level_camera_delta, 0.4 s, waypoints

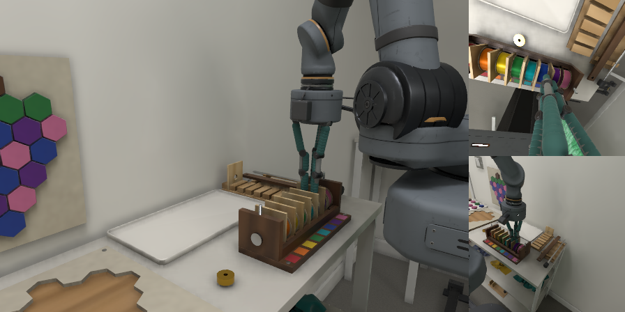R 162 220 666, 0 100 0, -37 0 93, 10. Base. Camera 308, 0 23 97, 100 0 0

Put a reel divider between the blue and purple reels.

R500504500500500500496
